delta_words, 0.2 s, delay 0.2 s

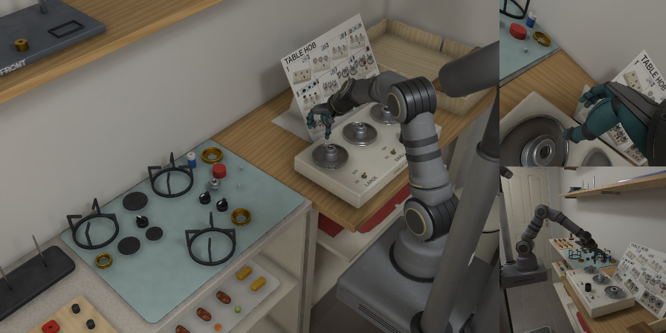R 183 1031 1319, -1 100 1, -62 -1 78, 55, tips 13 5 105, 18 73 106, 3 72 105. Base. Camera 1159, -2 66 75, 100 3 0

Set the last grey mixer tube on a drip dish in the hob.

R left 103 near 42 ccw 3 open 1t500500500i500500500m500499500 B500500500
